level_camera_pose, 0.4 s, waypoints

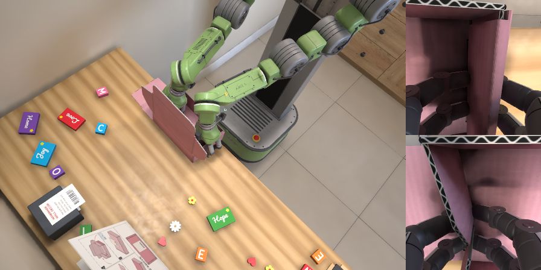R 15 1122 657, -13 99 -1, 69 8 -72, 0, tips 18 -8 146, 18 5 145, -18 2 144, -18 -11 145. L 160 1121 507, 14 98 -17, 67 -22 -71, 3, tips 19 10 145, 18 -9 139, -18 -10 140, -18 10 144. Base. Camera 1140, 11 89 45, 99 -13 0
R504780414487599499569508428000t500500500i500500500m500500500r500500500 L540780377514598483567478429003t500500500i500500500m500500500r500500500 B500500500

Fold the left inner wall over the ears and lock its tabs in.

R504782414492600503570508429000t500523487i500469479m500473482r500531481 L541781377508599492568489428010t500502500i500496501m500497501r500502500
